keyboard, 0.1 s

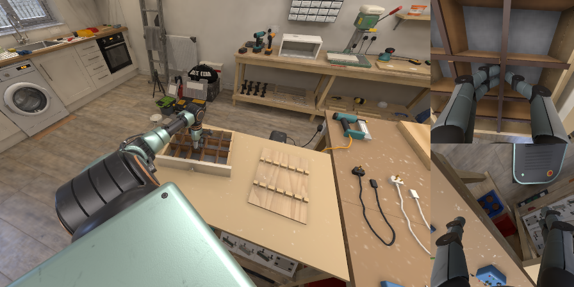R 313 660 -159, 6 100 -5, -66 7 75, 126, tips 0 -75 146, 12 74 147, -12 74 147. L -93 656 624, 1 100 5, -18 5 -98, 6, tips 0 12 145, 12 -11 147, -12 -11 147. Base. Head 49 45. Camera 721, 0 71 70, 100 0 0

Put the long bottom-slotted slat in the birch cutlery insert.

L> r16 z15 thumb 0 8 0 index 0 -8 0 middle 0 -8 0
